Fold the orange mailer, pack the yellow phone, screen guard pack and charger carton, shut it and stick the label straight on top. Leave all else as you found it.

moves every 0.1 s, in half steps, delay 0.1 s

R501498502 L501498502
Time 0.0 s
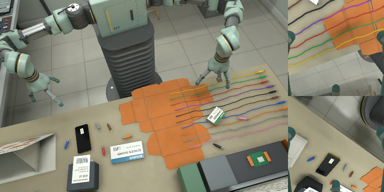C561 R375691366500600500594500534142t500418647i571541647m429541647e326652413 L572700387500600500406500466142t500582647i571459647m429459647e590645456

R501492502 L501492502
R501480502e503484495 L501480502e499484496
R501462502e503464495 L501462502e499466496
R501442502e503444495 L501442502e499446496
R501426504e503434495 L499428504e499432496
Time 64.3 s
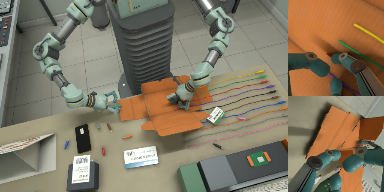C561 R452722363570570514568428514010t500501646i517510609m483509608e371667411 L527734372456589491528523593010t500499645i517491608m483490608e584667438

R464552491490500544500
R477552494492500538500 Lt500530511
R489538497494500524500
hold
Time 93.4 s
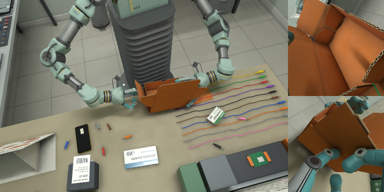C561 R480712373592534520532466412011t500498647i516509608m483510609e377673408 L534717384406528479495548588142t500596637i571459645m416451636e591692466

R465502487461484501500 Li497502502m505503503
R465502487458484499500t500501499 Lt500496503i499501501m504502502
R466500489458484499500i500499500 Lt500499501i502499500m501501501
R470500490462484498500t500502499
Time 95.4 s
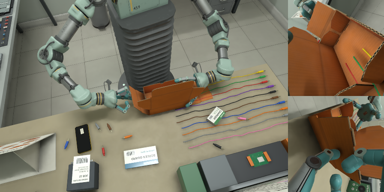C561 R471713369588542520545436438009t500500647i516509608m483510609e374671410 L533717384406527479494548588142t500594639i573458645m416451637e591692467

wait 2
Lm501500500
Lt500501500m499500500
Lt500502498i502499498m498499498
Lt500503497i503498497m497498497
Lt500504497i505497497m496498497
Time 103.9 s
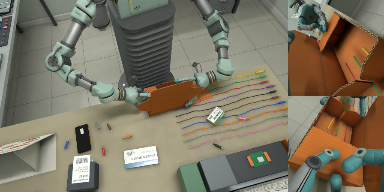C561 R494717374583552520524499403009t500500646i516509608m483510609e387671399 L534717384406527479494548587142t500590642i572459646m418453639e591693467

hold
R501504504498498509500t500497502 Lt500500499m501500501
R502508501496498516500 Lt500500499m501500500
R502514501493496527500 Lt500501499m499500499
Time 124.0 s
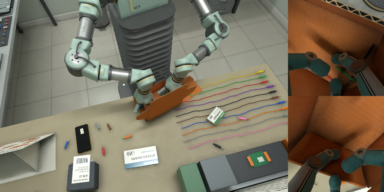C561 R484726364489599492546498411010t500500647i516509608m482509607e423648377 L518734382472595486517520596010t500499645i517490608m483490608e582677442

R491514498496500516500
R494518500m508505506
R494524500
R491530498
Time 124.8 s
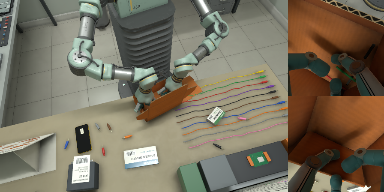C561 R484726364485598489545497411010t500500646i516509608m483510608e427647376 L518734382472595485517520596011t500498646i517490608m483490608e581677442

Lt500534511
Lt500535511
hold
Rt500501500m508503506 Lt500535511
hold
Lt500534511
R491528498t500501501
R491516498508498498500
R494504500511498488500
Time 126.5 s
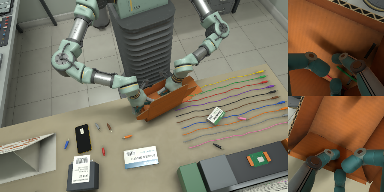C561 R484723364523597512546500411006t500500647i516509608m492512612e406652382 L518734382472595486517520597010t500500646i517490608m483490608e582677442

R493510498m494500500
R495526497m494499498
R496534499499500498500m494499498 Lt500531511
R496536499494500510500m498499496
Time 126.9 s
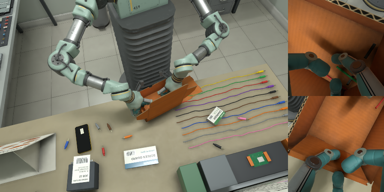C561 R484724364534593517546500411008t500500646i516509608m487511610e402655384 L518734382472595486517520597010t500499645i517490608m483490608e582677442

R494534500488500522500m497499499 Lt500531511
R494530500483498534500m497499501
R492526500478498541500m497499502
R492522500477498544500
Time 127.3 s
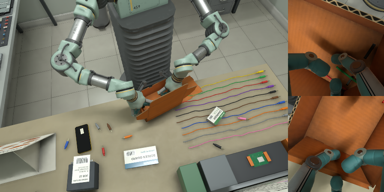C561 R484726364520597510545499411009t500500646i516509608m484510604e408654381 L518734382472595486517520597010t500499645i517490608m483490608e582677442

R490520501478498541500t500500501m498499503
R489516499483498534500
R489516499488498524500t500499501m499499504 Lt500531511
Rm501500505
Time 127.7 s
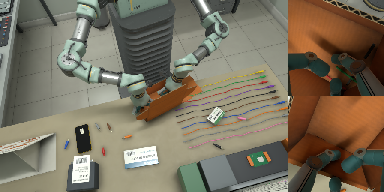C561 R484727364504600501546499411011t500501646i516509608m481509604e414651379 L518734382472595486517520597010t500499645i517490608m483490608e582677442

R486520496m501500505
R484526496t500498501m502501506
R484528496
hold
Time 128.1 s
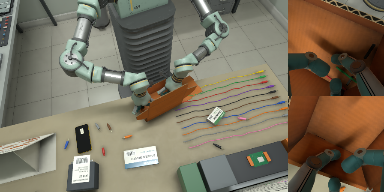C561 R484727364501600499546498411011t500501646i516509608m480509604e417650378 L518734382472595486517520596011t500498645i517490608m483490608e582677442

Rt500498502m503501507
Rm504501508
Rm504502508
Rt500497502m505502508
Rm505502509
Rm506502509
R484528496500500508500m506503510
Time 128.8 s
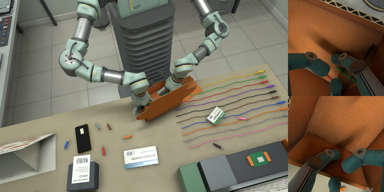C561 R484727364502600499546498411011t500501646i516509608m481509605e416650378 L518734382472595485517520596011t500498645i517490608m483490608e581677442

R484528496498500513500m507503510
R482528495493500521500t500497502
R480528495488500532500m507504511
R477528494484500540500m507504511
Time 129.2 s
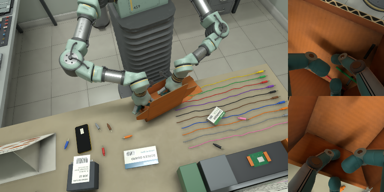C561 R484727363500600497545498411010t500500647i516509608m481509605e417650378 L518734382472595486517520596011t500498645i517490608m483490608e581677442

R477528494485500542500t500497501m507505512 Lt500532511
R477528494486500537500
R477526494490500530500m507505512
hold
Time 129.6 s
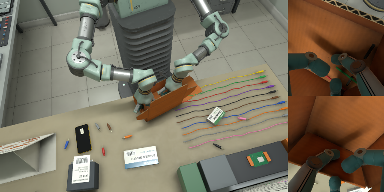C561 R484727363485598490545498411010t500500647i516509608m481509606e426647376 L518734382472595486517520597011t500498645i517490608m483490608e581677442

hold
R478524496501498510500m507506512 Lt500532512m500501500
Rm508507511
Rt500499500
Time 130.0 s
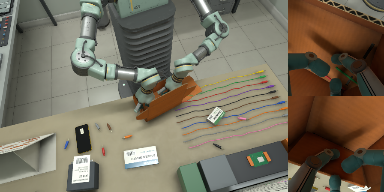C561 R483727363479597486545497411010t500499647i516509608m482509607e429646376 L518734382472595486517520597010t500499645i517490608m484490608e581677442

hold
hold
Rm508507511
Rt500499501
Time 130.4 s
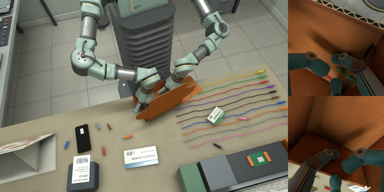C561 R483727363479597486545497411010t500499647i516509608m483509608e429646376 L518734382472595486517520596010t500499645i517490608m484491608e581677442

Rt500500501m508507510 Lt500531511
R480524495504500505500
R482518495507498502500
R486510496509498495500t500499500 Lm499499500
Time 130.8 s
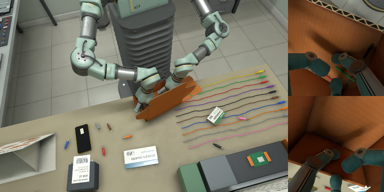C561 R483727363479597486545497411009t500500647i516509608m483510608e429646376 L518734382472595486517520596010t500499645i517490608m484491608e581677442

R491500496514498490500m507507510
R494494500515498485500 L504524507505496496500
R498490501514498484500 L502518508506488498500
R501490502511498487500m504506507 L500510506506480498500
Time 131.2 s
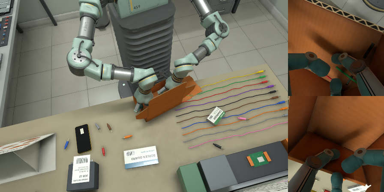C561 R483726363485598490546498411008t500499647i516509608m487510611e425646376 L518734382472595486517520597010t500499646i517490608m483490608e582677442

R502494501508498491500m504505504 L495498505506474498500
Rt500501499m503505503 L491484505506474498500t500529510
Rt500502499m500505505 L482462503505482496500t500527509
Rm498503501 L481438505t500524507m499501500
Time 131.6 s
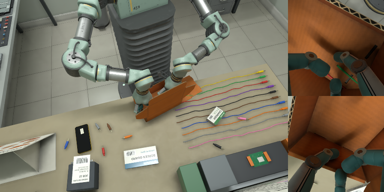C561 R483725363491599494546498411008t500498648i516509608m492514614e421646377 L517733381474595484507518598014t500506649i517490608m483490608e582675441

Rt500503499m496502503 L488410510498502501500t500517504m500501500
R504496507504498499500m493499499 L507386517493510504500t500492498
R516482514508500491500t500501500m495496498 L530384533486522508500t500480495m501500500
R529472523510496485500t500499500m494496498 L553396549480532512500t500478494
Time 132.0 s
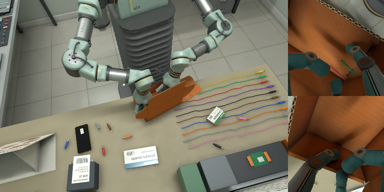C561 R483724363491599494546499411009t500501646i516509608m490515615e422646377 L516722382475596484504518598028t500528656i517490608m483491608e583669438

R542470530514490475500m496496496 L571420561476540511500t500484494
R547478533515480471500 L582442568474544510500t500489495e594504598
R542492530513468471500m499498496 L589462572471546506500
R535500528509460473500 L592478574470548504500t500496498
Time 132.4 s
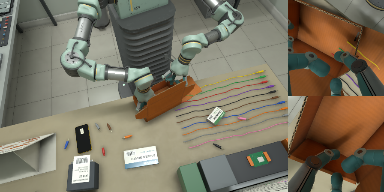C561 R489721366501600500549499413009t500500646i516509608m483510611e420646377 L524709389467592478520529594012t500504649i517490608m484491608e597664447

R527504523506454476500 L596494575469546500500
R522508521502452477500 L596512575468546499500
R520512519500452477500 L597530577466544497500
R518522513500454477500 L595548577465542495500
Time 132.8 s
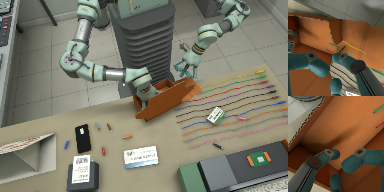C561 R494722370515599506569494428009t500500646i516509608m483509608e417652379 L540707401459587473543545578009t500500647i517490608m484491608e612668471

R517540508500460477500 L595566577463540494500
R513556501499468482500 L590584574463536496500
R508562498 L579604567466530499500
R502560499 L563616553470524502500
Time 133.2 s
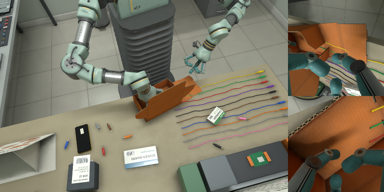C561 R497726371523597510580487442009t500500646i516509608m483509608e415658380 L552715410454583467556556561009t500500647i517490608m484491608e616671489

R497550503499496496500 L541614536476514505500
R491542507 L522602521483508507500e474548549
R486536508e494530514 L509586510489504505500e472548527
R484532509t500498502 L499568504493502504500
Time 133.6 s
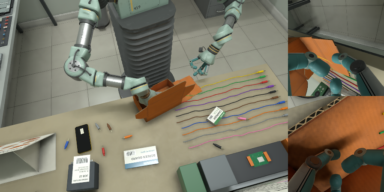C561 R497735372526596510583484446011t500503644i516509608m483509608e415664383 L561733417448576461560565547009t500500647i517490608m484491608e614678506

R485528506t500496503 L498546501
R490524503
L499510498
Rt500489508
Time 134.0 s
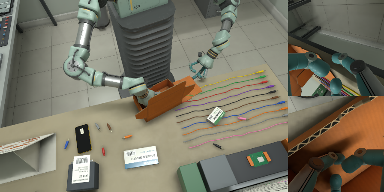C561 R496736373527596510582482446016t500510639i516509608m483509608e414666384 L561740417447574459559567545009t500500647i517490608m484491608e612682506

Rt500488509
Rt500486510
Rt500485511 L491498498
Rt500483512 L475498493500498500500
Rt500482512 L459494489
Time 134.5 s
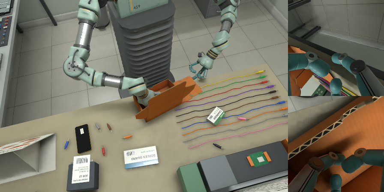C561 R496736373527596510582482446016t500511639i516509608m483509608e413666384 L560741417447574459559567545009t500500647i517490608m484491608e612682506

Rt500477513 L451488483501498502500
Rt500475514 L455476482499498502500
Rt500474514 L470456483495502505500
Rt500472514 L484440480493504510500
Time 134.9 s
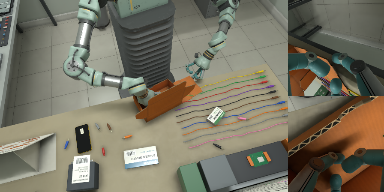C561 R496736372528596509582482446015t500509641i516509608m483509608e413666384 L555740415447574458558567545009t500500647i517490608m484491608e611684504

Rt500470514 L494432471489508520500
Rt500469514 L494430458487508527500
Rt500471514 L489432447490508532500
Rt500470514 L483434438496504537500
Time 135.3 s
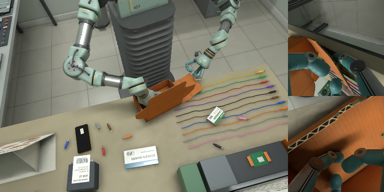C561 R497735372528596509582481446014t500507642i516509608m483509608e413665384 L553731411440568457554574541010t500501647i517490608m484491608e612682502

Rt500470513 L478434436507498538500
L470436440518492541500t500498499
Rt500470513 L466440445524486541500t500497498
Rt500469513 L462446453528480542500
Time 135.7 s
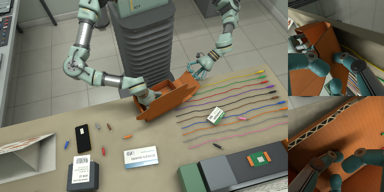C561 R497735372528596509582481446013t500507643i516509608m483509608e413665384 L549720402427555458537582543011t500503648i517490608m484491608e610683493

Rt500468513 L458456462530478541500t500495497
Rt500467513 L458466468532476541500
Rt500466513 L459474472532476539500
L460484476535476536500
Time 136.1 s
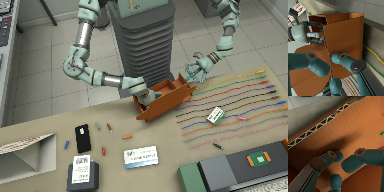C561 R497735372528596509582481446013t500506644i516509608m483509608e413665384 L544714396422546458517580557010t500499646i517490608m484491608e609683489

Rt500465512 L460492478537478535500t500499500
L461496480539478535500t500501501
L465498481540478532500t500502501
Rt500465513 L468498482540478532500t500502501
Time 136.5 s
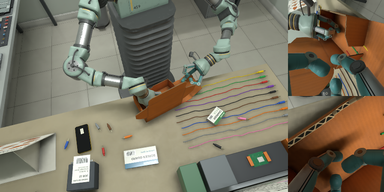C561 R497735372528596509582481446012t500504643i516509608m483509608e413665384 L538712393419539456493567574011t500498646i517490608m484491608e606685485

Rt500465513 L471498485542480530500
L471498487542480530500
Rt500464514 L471500487542480530500
L473500487544480531500
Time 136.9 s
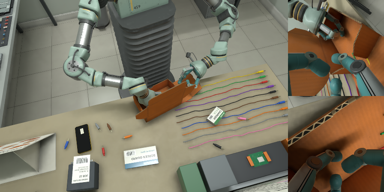C561 R497735372528596509582481446012t500504643i516509608m483509608e414665383 L534712391418536456477550583010t500500646i517490608m484491608e606685483

L476500488544480531500
Rt500464513 L478500488544482531500
Rt500463513 L478500488544482529500
L473502485539484528500
